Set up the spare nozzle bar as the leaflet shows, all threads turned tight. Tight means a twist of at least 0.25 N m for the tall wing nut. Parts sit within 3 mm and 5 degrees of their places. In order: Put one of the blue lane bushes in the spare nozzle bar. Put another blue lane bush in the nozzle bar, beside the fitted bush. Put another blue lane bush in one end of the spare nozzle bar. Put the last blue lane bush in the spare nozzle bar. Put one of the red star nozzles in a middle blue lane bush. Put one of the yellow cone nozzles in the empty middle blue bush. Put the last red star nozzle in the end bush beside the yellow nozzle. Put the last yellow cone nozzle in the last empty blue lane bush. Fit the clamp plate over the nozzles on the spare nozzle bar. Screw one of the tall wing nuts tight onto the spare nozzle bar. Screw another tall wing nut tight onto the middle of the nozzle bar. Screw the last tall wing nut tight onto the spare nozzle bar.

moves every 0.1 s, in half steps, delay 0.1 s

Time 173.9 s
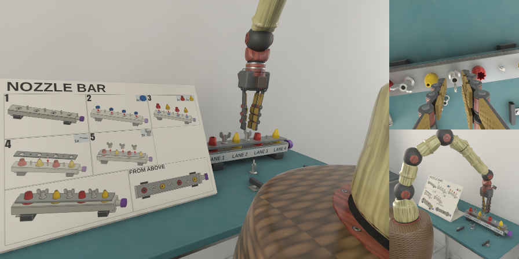C513 R551531425500600500591500540025e552393346

R500500500498396499500
R500498500500396500500
R500496497500396500500
R499496494500396500500
R501496496500396500500
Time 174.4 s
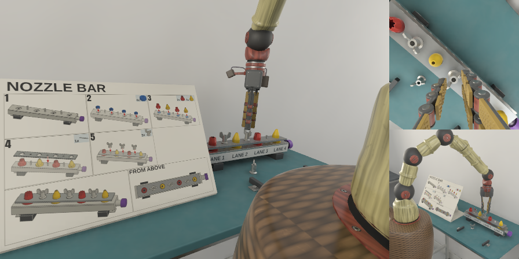C513 R550531426500600500522500597025e552393346

R501496498500396500500
R500496500500396500500
R498498499500396500500
R500496497500396500500
R500496497501396498500
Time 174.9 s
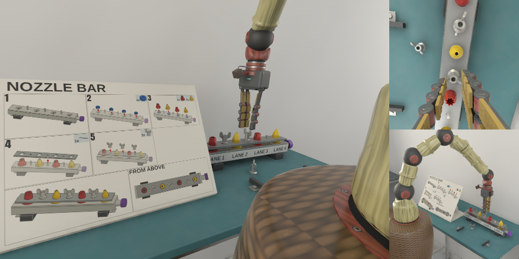C513 R550531426500600500435500576025e552393346

R500496497501396498500
R500498497498396499500
R500498497498396499500
R500496497500396500500
R500496497500396500500
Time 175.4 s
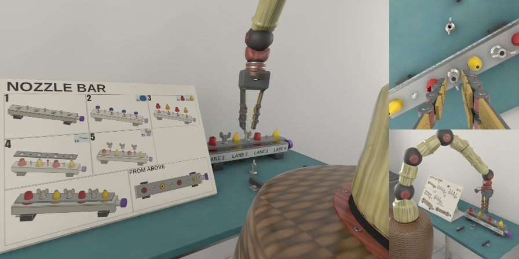C513 R550531426500600500402500482025e552393346

R500506497500418500500
R500526497500458500500
R500536497
R500532497
R500520497
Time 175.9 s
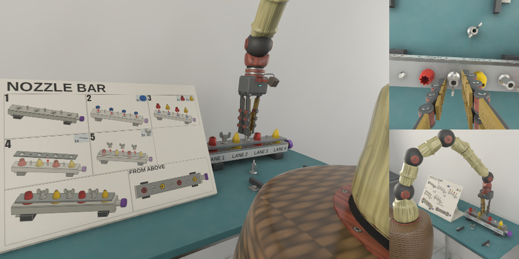C513 R550538426500600499415500448025e552396350

hold
hold
hold
hold
R500498497500502500483
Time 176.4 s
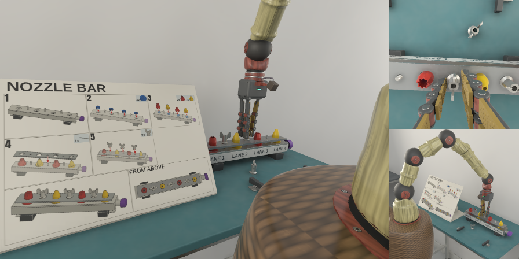C513 R551539426500600500415500448025e552397350

R500498497500506500500
R500496497500516500500
R500496497500532500500
R500496497501560498500
R500496497503586500500
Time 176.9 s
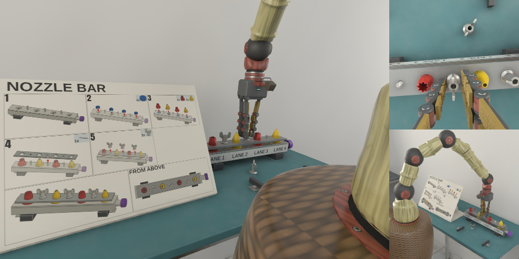C513 R551539425500600499407500464025e552397350

R498496499502600501500
R500496497499604502500
R500498497499604502500
R498496499502604501500
R498496499502604501500
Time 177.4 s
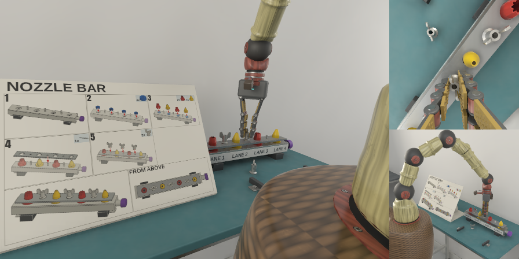C513 R551539425500600499414500550014e552397350

R498496499502604501500
R498496499502604501500
R498496499502604501500
R498496499502604501500
R498496499502604501500
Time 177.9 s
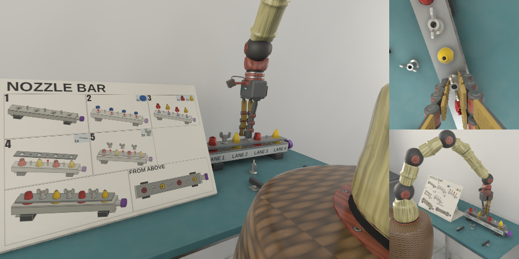C513 R551539426500600500499500600013e552397350

R500496497500604500500
R500496497500604500500
R500496497500604500500
R500496497500604500500
R500498497500604500500
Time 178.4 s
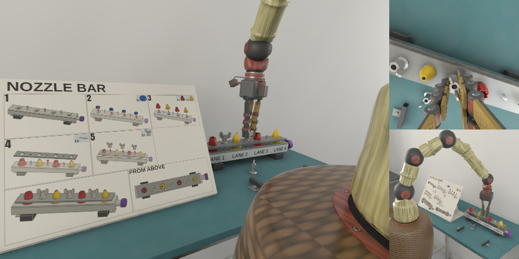C513 R551539426500600500574500567013e552397350

R500498497500598500500
R498496496501562498500
R498496496501524498500
hold
hold
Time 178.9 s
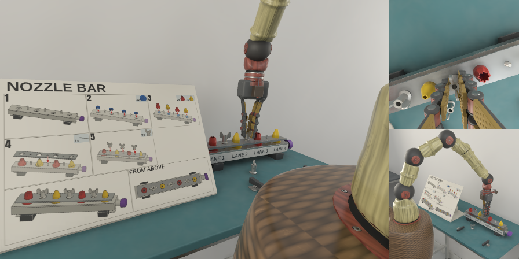C513 R551539426500600500598500517013e552397350

R498496496500500500516
hold
hold
hold
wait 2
R501498498
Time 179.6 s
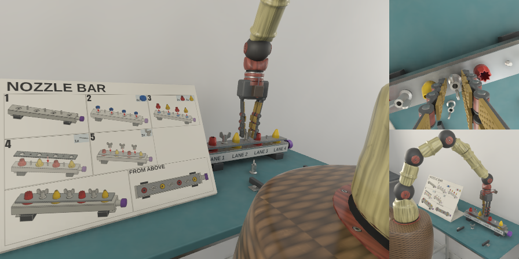C513 R550539425500600500599500517030e552397350

hold
R500492497500498500500
R500466497500484500500
R500442497502466501500
R498452499502436501500
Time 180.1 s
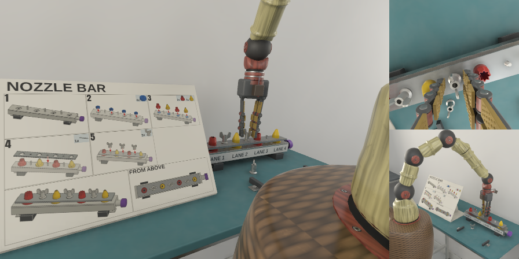C513 R551535426500600500597500525030e552394347

R499480494498410499500
R500498500498396499500
R499500502500392500500
R501498498500392500500
R501496496500392500500
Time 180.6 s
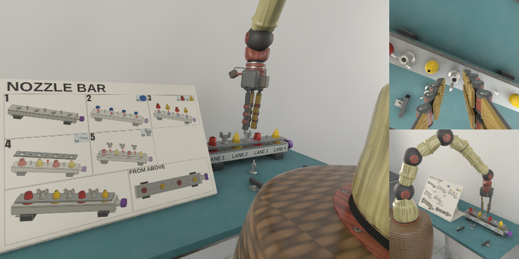C513 R550532426500600500546500589030e552393346

R501494496500392500500
R500496497500392500500
R498496499501392498500
R498498499501392498500
R500496497500392500500
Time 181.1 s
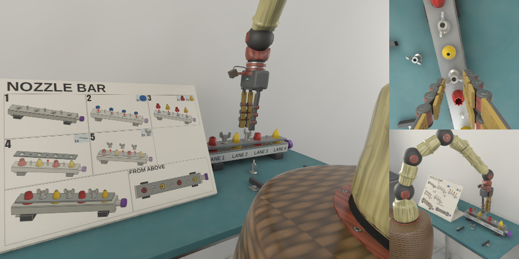C513 R551531426500600500461500592030e552393346

R500496497498392499500
R501496498500394500500
R500498497500394500500
R500498497500392500500
R500496497501392498500
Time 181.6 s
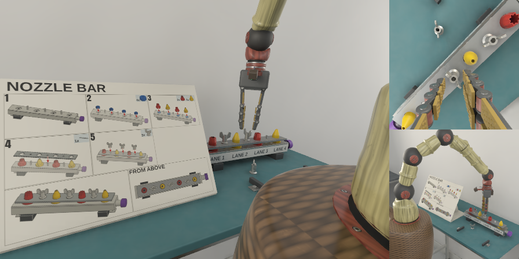C513 R551531426500600500401500511030e552393346

R500496497501392498500
R500496497500392500500
R500498497498392499500
R500498500500392500500
R498496499500392500500
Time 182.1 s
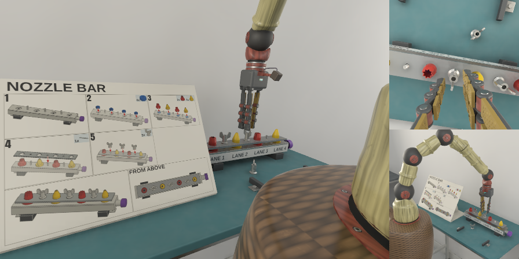C513 R551531425500600500428500430030e552393346

R500496497501392498500
R501496496501392498500
R500496497500392500500
R500496497500392500500
R500498497500392500500
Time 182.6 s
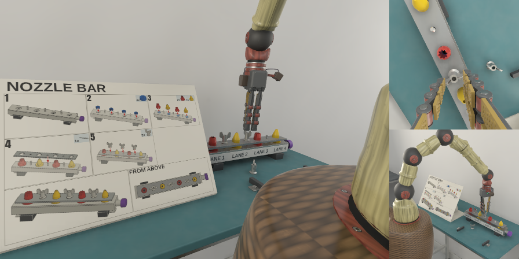C513 R551531425500600500518500402030e552393346

R500498497500392500500
R498496499501392498500
R500496497501394498500
R500498497500400500500
R500516497500436500500
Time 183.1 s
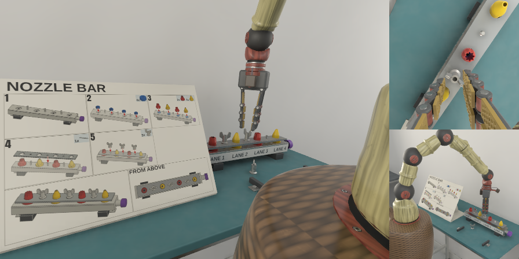C513 R550531426500600500591500459030e552393346

R500532497500474500500
R500536497
R500526497
R500514497
hold
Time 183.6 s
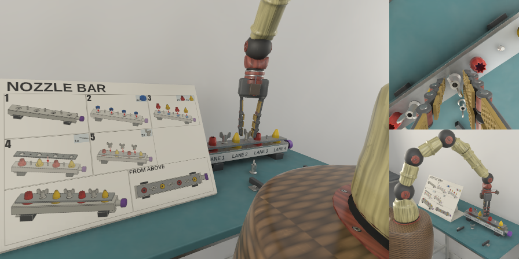C513 R550539426500600500599500487030e552397350

hold
hold
R500496497500504500478
R500496497500508500500
R500496497500516500500
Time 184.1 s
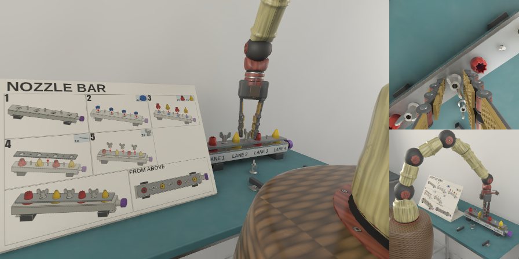C513 R550539425500600500599500486030e552397350

R500496497500530500500
R498496499500564500500
R497496500502594501500
R498496499500610500500
R498496499500612500500
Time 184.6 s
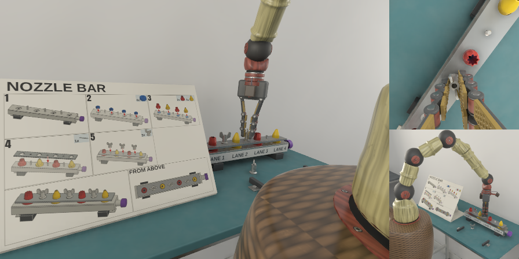C513 R551539425500600500584500445014e552397350

R500496497500614500500
R500496497500614500500
R500496497500612500500
R500496497500612500500
R500496497500614500500
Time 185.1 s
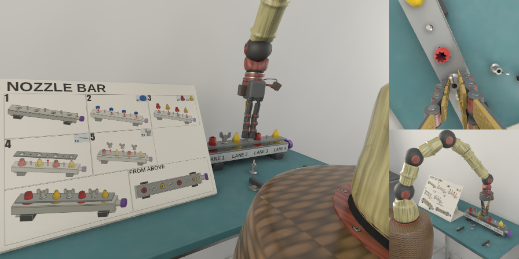C513 R551539426500600500498500400013e552397350

R498496496500614500500
R498496496502612501500
R498496496502612501500
R498496496502614501500
R498496496499614502500
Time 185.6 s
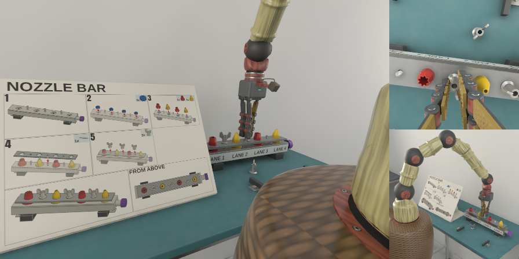C513 R551539426500600500414500449013e552397350

R498496496500612503500
R498496496502612501500
R497496498502614501500
R497496498500614503500
R497496498500612503500
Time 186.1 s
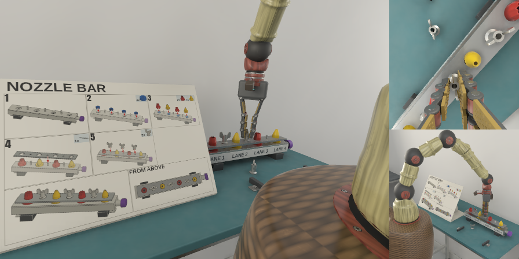C513 R551540426501600500412500547013e552397350

R497496498502612501500
R497496498502612501500
R497496498502614501500
R497496498502614501500
R496496499502606501500
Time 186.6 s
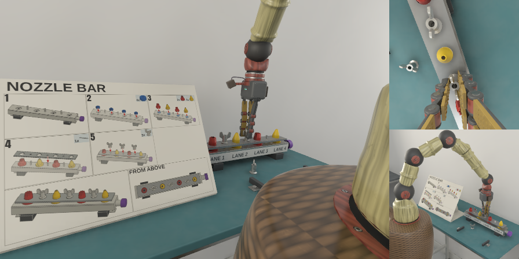C513 R551540425500600500493500600013e552397350

R497496498502568501500
R497496498502530501500
R498496496
hold
R498496496503504500511
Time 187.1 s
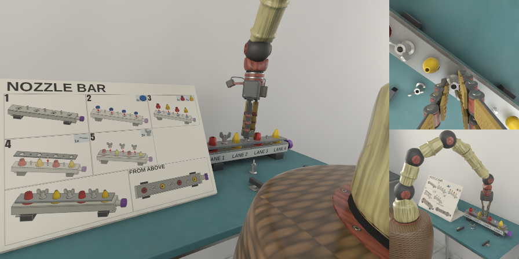C513 R551539426500600499541501591015e552397351

hold
hold
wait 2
R498496496503502500500
hold
hold
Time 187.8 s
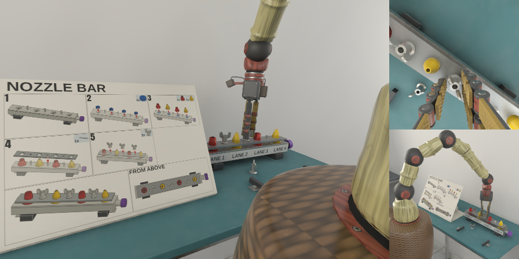C513 R550539425500600500542500591026e552397350

R501492498
R501464498
R500438497500492500500
R498446499500454500500
R499478494500412500500
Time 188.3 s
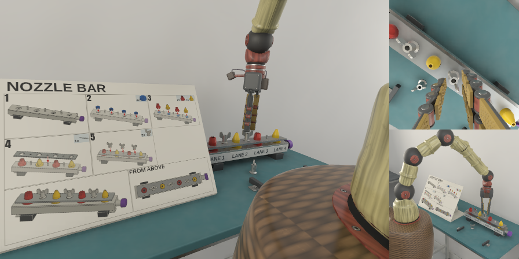C513 R551531426500600500538500593026e552394347

R498496499500390500500
R500496500498386499500
R500494500500384497500
R499490494500392500500
R498478486500426500500
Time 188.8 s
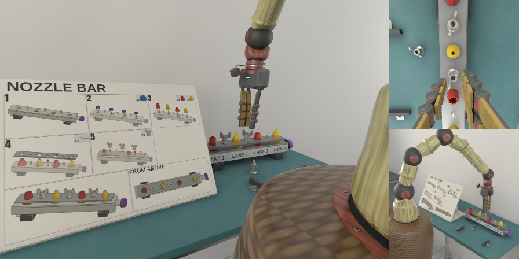C513 R550530426500600500437500577026e552392346

R500466477500462500500
R498476460500476500500
R496494443500472500500
R497512436500468500500
R500522439500466500500
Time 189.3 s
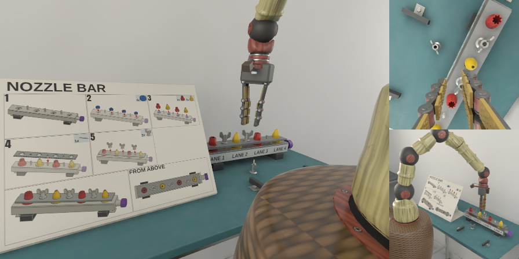C513 R550527416500600500417500556026e552388339

R501534444500466500500
R503546448498466499500
R504558457498468499500
R504564463500470500500
R503558477500478500500
